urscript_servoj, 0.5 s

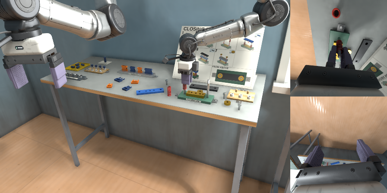R joints 29 -10 16 88 -18 -113 -17, 547 -256 1118, 0 0 -100, 0 -100 0, 94. L joints -5 31 -84 108 -2 -75 -25, 32 88 886, -1 -2 -100, -94 34 0, 16. Torso joints 644. Base. Camera 968 80 1304, -87 -18 -47, -16 98 -8
servoj([0.5067, -0.1827, 0.2853, 1.5314, -0.3194, -1.9677, -0.2971]) # right
rq_move(0) # right
servoj([-0.0949, 0.5364, -1.4700, 1.8776, -0.0345, -1.3173, -0.4302]) # left
rq_move(211) # left
set_torso([0.644])
set_base([0.000, 0.000, 0.0000])

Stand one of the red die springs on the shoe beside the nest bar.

servoj([0.5070, -0.1812, 0.2858, 1.5321, -0.3192, -1.9690, -0.2983]) # right
servoj([-0.0929, 0.5043, -1.4689, 1.7800, -0.0391, -1.2583, -0.4292]) # left
rq_move(232) # left
set_base([0.000, 0.000, 0.0001])
